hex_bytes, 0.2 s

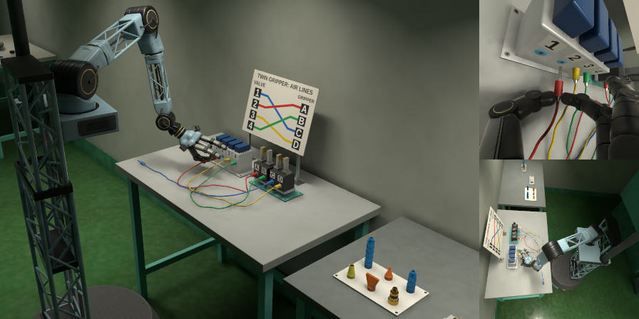R -136 1052 2341, 74 66 -10, 51 -65 -57, 8, tips 0 -18 159, 30 95 176, 0 13 161, -30 95 176. Base. Camera 1116, 0 41 91, 100 0 0

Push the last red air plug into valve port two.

80281782B7DB7BF817FFF800800800800800800800800800800800800800800800
